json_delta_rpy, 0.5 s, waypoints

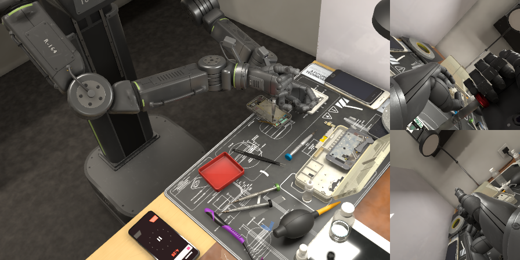R 559 184 162, 40 92 0, 91 -40 6, 0, tips 46 84 65, 19 39 48, 4 38 45, -11 35 39, -23 36 53. L 596 136 86, 58 -82 0, -82 -58 0, 12, tips 14 -22 91, 14 -57 92, 5 -36 62, -8 -34 56, -18 -33 50. Base. Camera 937 -415 763, -53 39 -75, 69 72 -11

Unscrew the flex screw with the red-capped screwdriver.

{"right": {"position": {"x": 0.0, "y": 0.0, "z": -0.1}, "rotation": {"roll": 0.2, "pitch": -0.1, "yaw": 0.0}, "index": {"index_x": 0.1, "index_y": 1.5, "index_z": -1.0}, "middle": {"middle_x": 0.0, "middle_y": 2.1, "middle_z": -0.4}, "ring": {"ring_x": -0.1, "ring_y": 1.3, "ring_z": -0.6}, "little": {"little_x": -0.5, "little_y": 0.9, "little_z": 0.0}}, "left": {"position": {"x": -6.2, "y": -2.7, "z": 0.2}, "thumb": {"thumb_x": 0.4, "thumb_y": 0.4, "thumb_z": -0.6}, "index": {"index_x": 0.1, "index_y": 0.3, "index_z": 0.1}, "middle": {"middle_x": 0.0, "middle_y": -0.1, "middle_z": -0.4}, "ring": {"ring_x": 0.0, "ring_y": 0.1, "ring_z": 0.0}, "little": {"little_x": 0.4, "little_y": 0.0, "little_z": -0.7}}, "base": {"forward": 0.1, "left": 0.0, "turn_left": 0.0}}
